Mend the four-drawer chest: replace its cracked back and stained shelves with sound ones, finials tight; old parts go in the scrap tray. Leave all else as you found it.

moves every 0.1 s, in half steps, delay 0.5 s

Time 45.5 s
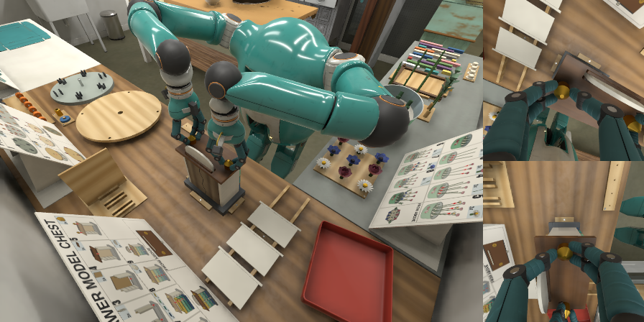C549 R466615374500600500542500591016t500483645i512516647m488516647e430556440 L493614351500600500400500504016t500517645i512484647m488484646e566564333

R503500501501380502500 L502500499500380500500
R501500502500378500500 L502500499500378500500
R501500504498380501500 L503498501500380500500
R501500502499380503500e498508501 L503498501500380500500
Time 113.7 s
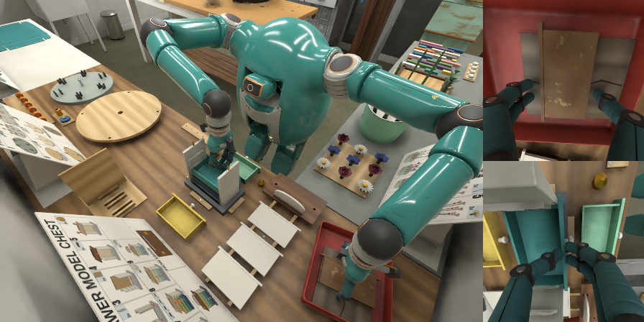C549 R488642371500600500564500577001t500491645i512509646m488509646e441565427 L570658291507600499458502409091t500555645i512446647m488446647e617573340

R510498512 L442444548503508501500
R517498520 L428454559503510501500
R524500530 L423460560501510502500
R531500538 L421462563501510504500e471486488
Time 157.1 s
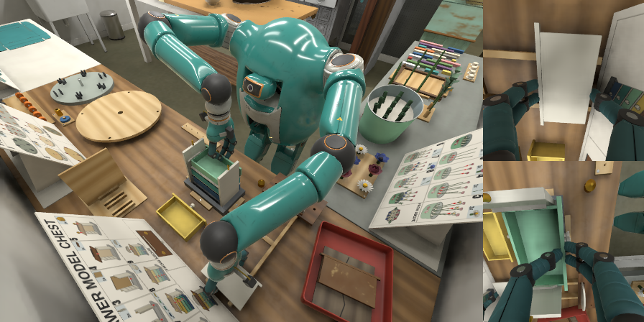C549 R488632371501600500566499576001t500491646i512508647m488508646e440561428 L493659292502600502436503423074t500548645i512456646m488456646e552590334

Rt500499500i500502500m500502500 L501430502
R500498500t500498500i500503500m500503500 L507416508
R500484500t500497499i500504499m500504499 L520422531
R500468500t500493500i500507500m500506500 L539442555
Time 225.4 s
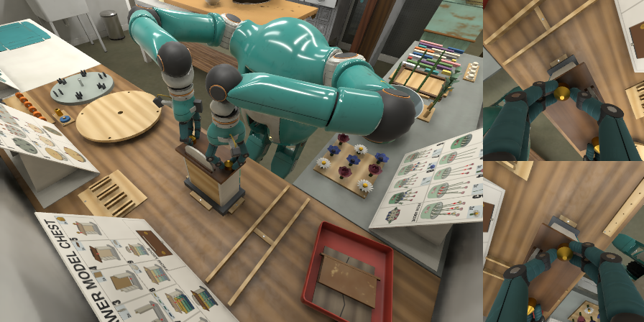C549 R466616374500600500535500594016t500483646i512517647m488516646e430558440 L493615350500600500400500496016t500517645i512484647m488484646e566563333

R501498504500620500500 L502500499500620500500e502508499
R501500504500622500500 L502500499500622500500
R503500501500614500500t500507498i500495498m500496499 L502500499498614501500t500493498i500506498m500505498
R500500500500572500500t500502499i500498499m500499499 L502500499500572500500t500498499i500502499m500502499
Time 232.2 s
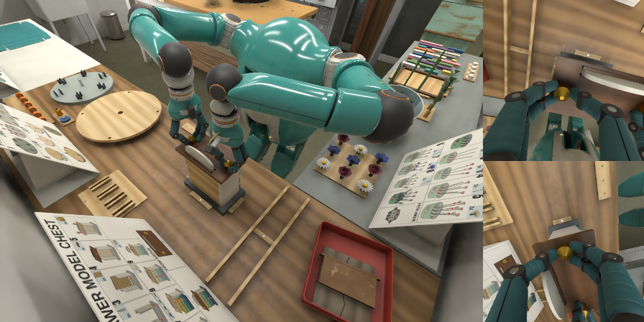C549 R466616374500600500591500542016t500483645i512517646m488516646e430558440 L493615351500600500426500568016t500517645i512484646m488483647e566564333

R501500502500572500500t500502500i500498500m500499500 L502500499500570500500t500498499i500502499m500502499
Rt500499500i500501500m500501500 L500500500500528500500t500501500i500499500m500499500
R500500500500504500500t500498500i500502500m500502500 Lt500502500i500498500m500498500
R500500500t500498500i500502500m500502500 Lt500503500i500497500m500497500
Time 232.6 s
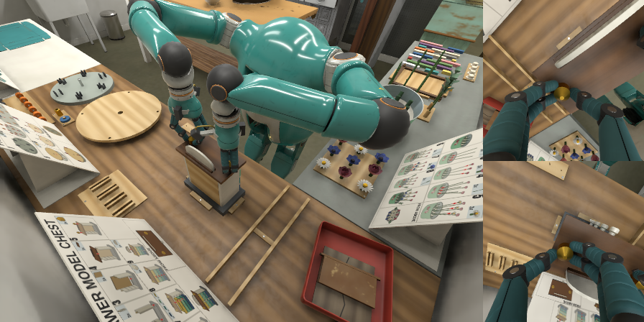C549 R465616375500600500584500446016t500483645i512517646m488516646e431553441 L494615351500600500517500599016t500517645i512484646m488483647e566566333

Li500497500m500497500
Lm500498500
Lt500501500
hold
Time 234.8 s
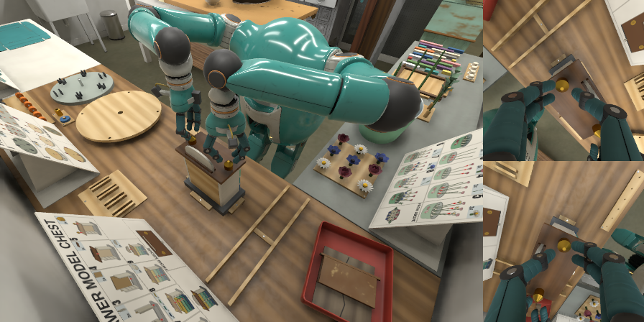C549 R466609374499600500487500599024t500479646i512520647m488520647e430560439 L493608350499600500413499450025t500521646i512480647m488479647e567556335

R501522502500378500500 L502520499500378500500
R501520502500378500500e496516499 L502520499501378502500
R501522502500380500500 L503522501501380502500
R501520502501388502500 L503520501502388499500
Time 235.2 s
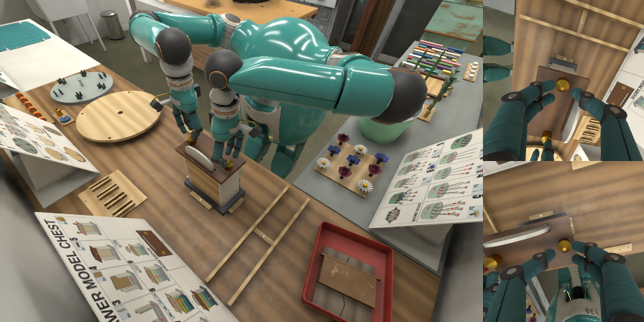C549 R466609374499600500421499561025t500479646i512521647m488520647e430563438 L494609350500600500474500403025t500521646i512480647m488479647e568552336

R501512502501428502500 L500512500502428499500
R500504500
R500500500500496500500 L500500500500496500500
hold
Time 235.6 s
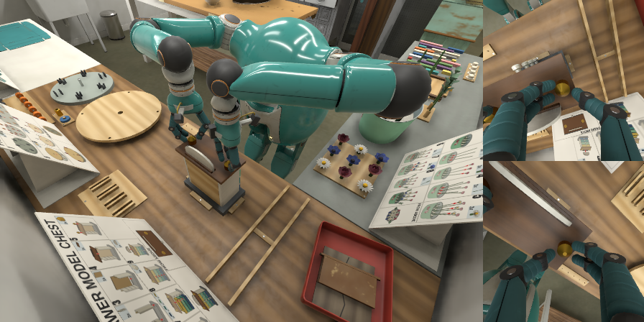C549 R466614375500600500403500476025t500479646i512521647m488520647e428568438 L494614350499600500559500420025t500521646i512480647m488479647e568551337

Rt500504500i500495500m500496500 Lt500495500i500504500m500504500
Rt500505500i500494500m500495500 Lt500494500i500505500m500505500
Rt500505500i500494500 Li500505500m500505500
Rt500505500i500500499m500498500 Lt500500499i500501500m500505500
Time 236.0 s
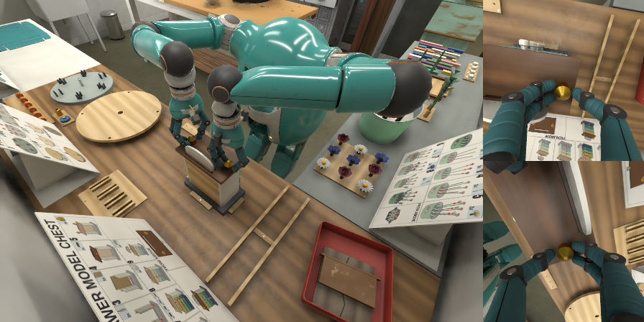C549 R466616375499600500415499447025t500479646i512521647m488520647e428570438 L494615350500600500582501442025t500521646i512480647m488479647e568550337

Rt500504498i500496498m500497499 Lt500497499i500502499m500501499
Rt500507497i500492497m500494498 Lt500493497i500505498m500503498
Rt500510495i500489496m500491496 Lt500488496i500508497m500506497
R500500500m500492497 Lt500487495i500510497m500508497
Rt500510496m500492497
Ri500490497 Lt500489496
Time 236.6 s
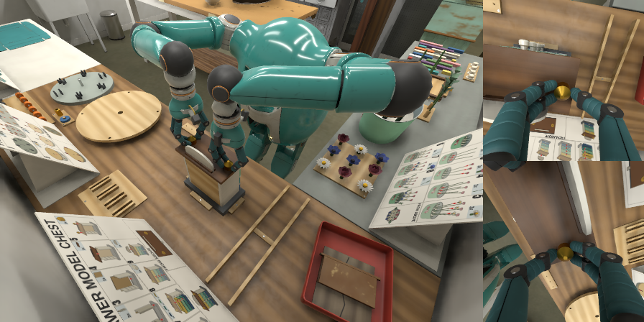C549 R466616375499600500415499447016t500484645i512517647m488516646e428570438 L494616350500600500582500442016t500517645i512483647m488484646e568550337

R500500500500508500500 L500500500500508500500
R500500500499550498500 L500500500500550500500e500500500
R501500497499594498500 L500500500498594501500
R499500498500616500500 L498500501498616501500
R499498498500620500500 L497500499500620500500
R499498498499622498500 L497500499500622500500
R499500498499622498500 L498500501500622500500
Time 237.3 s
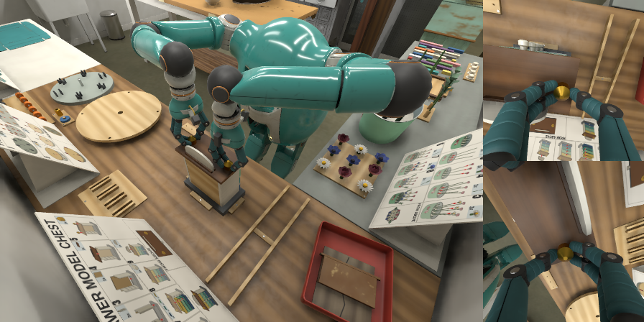C549 R466616375500600500408500461016t500484645i512517647m488516646e428569438 L494616350500600500572501430016t500516645i512483647m488484646e568551337

R499498498500622500500 L499500503498622501500e497510497
R497498499500620500500 L498500501498620501500
R498500501500620500500e502480506 L501500502498620501500
R498498501499622498500 L501500502499620498500
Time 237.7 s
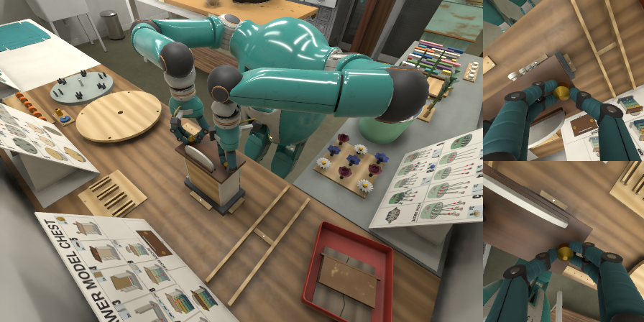C549 R466616374499600500406499534016t500484645i512517647m488516646e429568438 L494616350499600500504500400016t500516645i512483647m488484646e568555336

R498498501500622500500 L501498502499620498500
R496500501500620500500 L498500501500620500500
R498498501500620500500 L500500500498622501500
R499498503500622500500 L503500501498622501500e501508497
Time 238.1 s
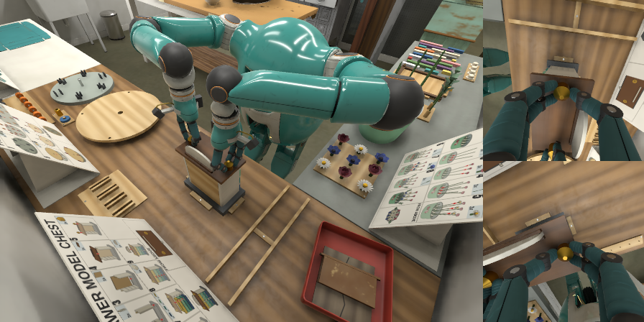C549 R466616374500600500479499598016t500483645i512517647m488516646e429565438 L493616350499600500418499443016t500516645i512483647m488484646e567557335

R499498503499622498500 L503498501500622500500
R499498504497620499500 L503498501500620500500
R501498502500620500500 L503500501500620500500
R501498504500622500500 L503500501500622500500
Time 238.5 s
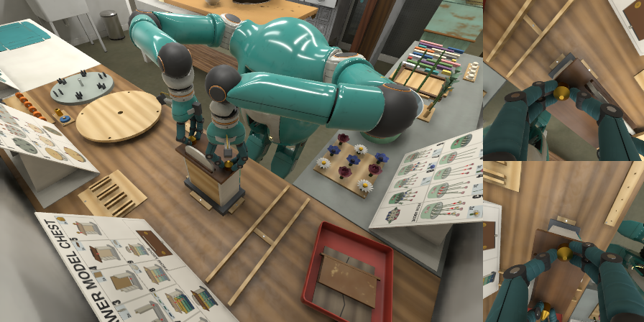C549 R466616374500600501564500577016t500483645i512516647m488516646e429561439 L493616350500600500404500529016t500516645i512483647m488484646e567561334

R503498501500624500500t500511496i500493498 L503500501500624500500i500511496m500506498e499508498
R503500501499614498500 L501500502500614500500
R502500499499570498500i500498499m500490497 L499500503500572500500i500515495m500502500
R499500498500528500500 L497500503500528500500t500492497i500514495
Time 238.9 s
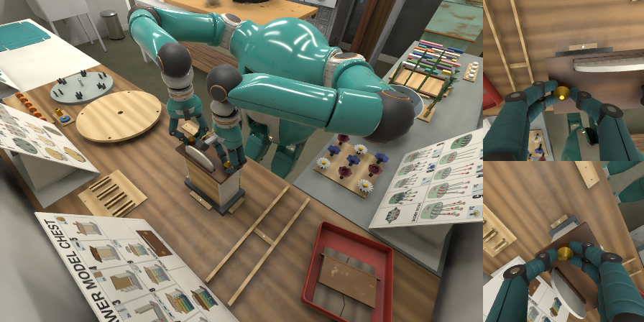C549 R465616375500600500600500499016t500483645i512515646m488517646e430558440 L494616351500600500462500593016t500516645i512482647m488485646e567564333

Lm500499501
hold
Rt500508497i500499500m500491497 Lt500495498i500511497m500499500
Rt500503499i500499500m500497499 Lt500498499i500504499
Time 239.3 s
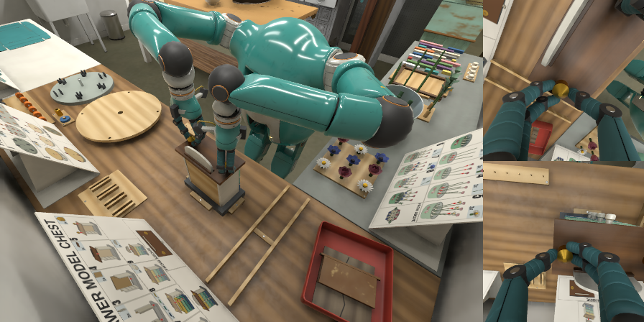C549 R466616375500600501572501431014t500483645i512511645m488518646e430555441 L495615350500600500535500594012t500514645i512479648m488489645e567566332

Rt500499500i500501500m500501500 Lt500501500i500499500
Rt500498500i500502500m500502500 Lt500502500i500498500m500498500
Rt500497500i500504500m500503500 Lt500504500i500497500m500496500
Rm500503500 Lt500504500i500497500m500496500
Rm500501500 Lm500496500
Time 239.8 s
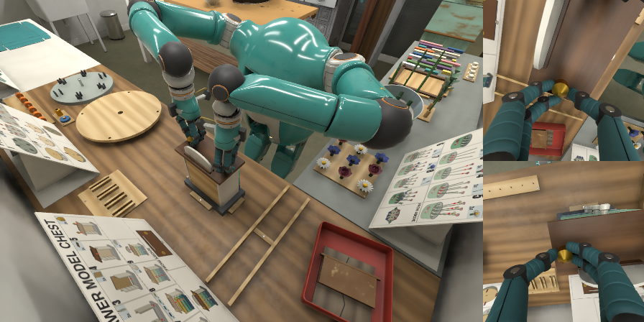C549 R466616375499600501570501429016t500482646i512512645m488519647e431555441 L495615350500600500538500593014t500514645i512478648m488489645e567566332

Ri500503500m500499500 Li500498500m500496501
Ri500504501 Li500498500
Rt500499500i500504501
R500496500 L499498503i500502500m500499500
R500484500 L501484502i500503500
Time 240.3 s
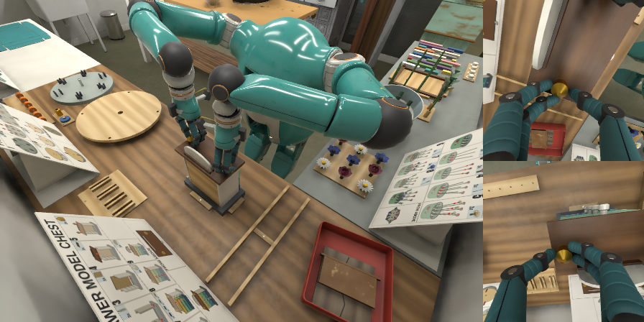C549 R466616375499600501570501429022t500479646i512515646m488522647e431555441 L495615351500600500538500593021t500518645i512475648m488486645e567566332

R501468502i500501500 L501468502
R497452505498496501500 L503452501i500502500m500501499
R495442510500492500500 L505442503t500502500i500502499m500499500
R488440523500484500500 L514434506i500502499
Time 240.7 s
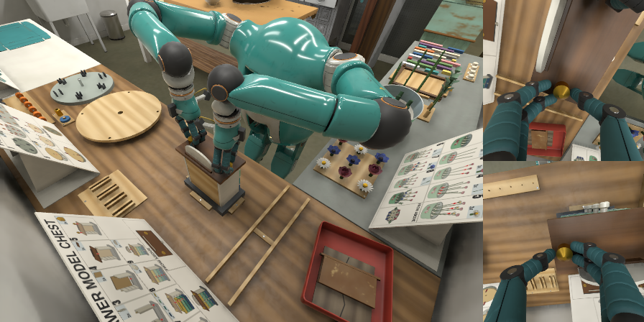C549 R466615375499600501570501429024t500479646i512519646m488520647e431555441 L494615351500600500538500593023t500519645i512474648m488482646e567566332

R483444533500478500500 L522436510i500502499m500497501
R483458531500480500500 L522448510t500502501i500502500
R488472523500486500500e495482523 L517466507
R493488511502492499500 L509484503i500501500
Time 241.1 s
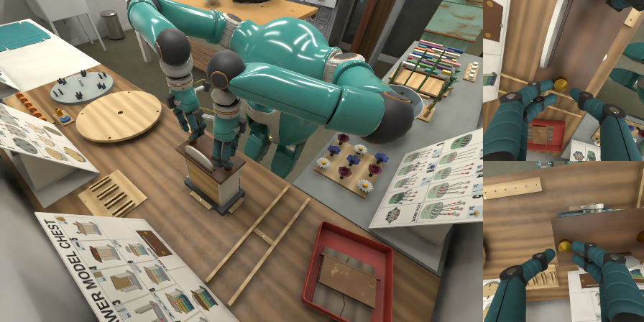C549 R465605376500600500573501432025t500478646i512520646m488520647e431551442 L495604351500600500538500593023t500519645i512477647m488482645e567562333

hold
L500500500
hold
hold
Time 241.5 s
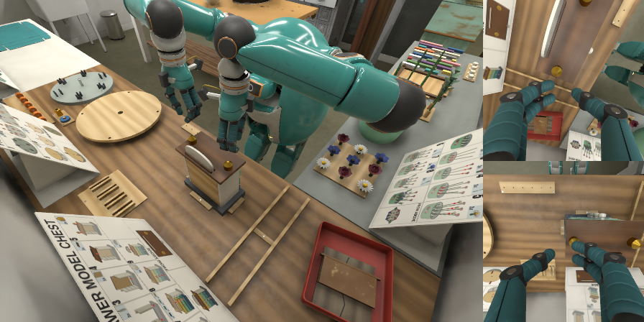C549 R462597382500600500581500442025t500478646i512520646m488520647e429547449 L499595353500600500538500593025t500521645i512479647m488480646e569557335

hold
hold
hold
hold
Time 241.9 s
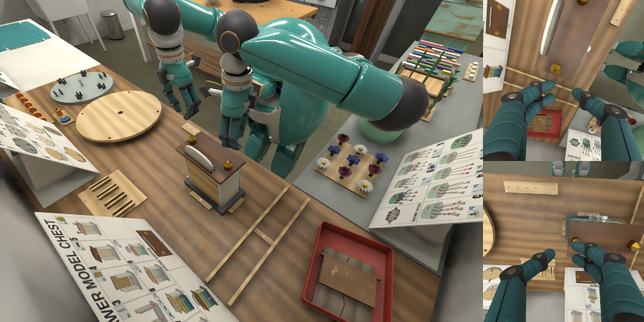C549 R462597382500600501582500443025t500478646i512520646m488520647e429546449 L499594353500600500538500593025t500522646i512479647m488480646e569556335

hold
hold
hold
hold
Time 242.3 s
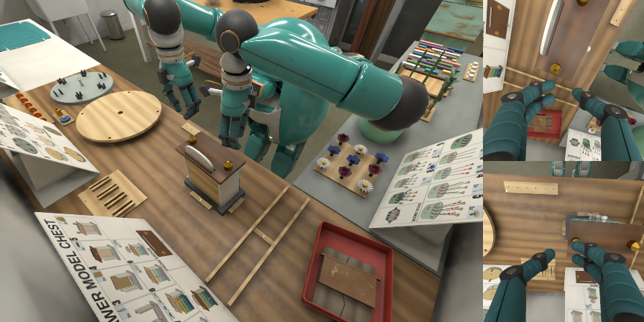C549 R462597382500600501582500443025t500478646i512520646m488520647e429546449 L499594353500600500538500593025t500522646i512479647m488480646e569556335

hold
hold
hold
hold
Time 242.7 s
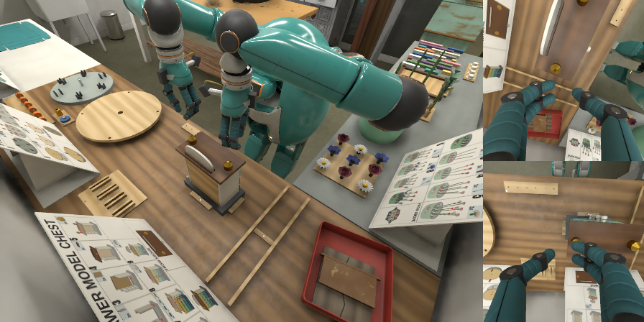C549 R462597382500600501582500443025t500478646i512520646m488520647e429546449 L499594353500600500538500593025t500522646i512479647m488480646e569556335

done
